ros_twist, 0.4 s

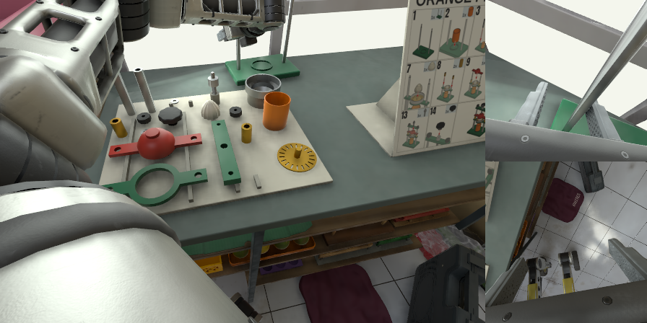R 511 -198 218, 0 0 -100, 3 -100 0, 110. L 598 538 121, 29 83 -47, 95 -32 0, 50. Base. Head 41 48. Camera 99 52 355, 50 44 -74, 66 -75 0

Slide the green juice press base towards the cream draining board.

right_twist: {linear: {x: -0.004, y: -0.009, z: 0.000}, angular: {x: 0.00, y: 0.00, z: 0.00}}
right_gripper: {position: 0.110}
left_twist: {linear: {x: 0.057, y: -0.065, z: 0.000}, angular: {x: 0.00, y: 0.00, z: -0.11}}
left_gripper: {position: 0.050}
cmd_vel: {linear: {x: 0.000, y: 0.000}, angular: {z: 0.097}}
head: {pan: 0.00, tilt: 0.00}
